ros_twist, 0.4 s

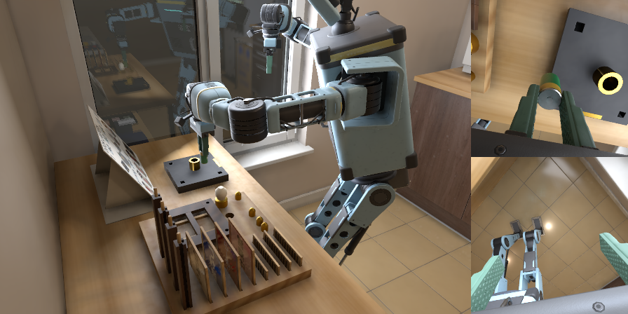R 300 -279 346, 0 0 -100, 0 -100 0, 110. L 515 140 161, -1 1 -100, 54 -84 -2, 25. Base. Camera 278 1229 757, 10 -87 -49, -99 -11 -1

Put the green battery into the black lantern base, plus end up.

right_twist: {linear: {x: 0.000, y: 0.000, z: 0.000}, angular: {x: 0.00, y: 0.00, z: 0.00}}
right_gripper: {position: 0.110}
left_twist: {linear: {x: 0.114, y: -0.189, z: -0.055}, angular: {x: 0.00, y: -0.01, z: 0.00}}
left_gripper: {position: 0.000}
cmd_vel: {linear: {x: 0.000, y: 0.000}, angular: {z: 0.000}}
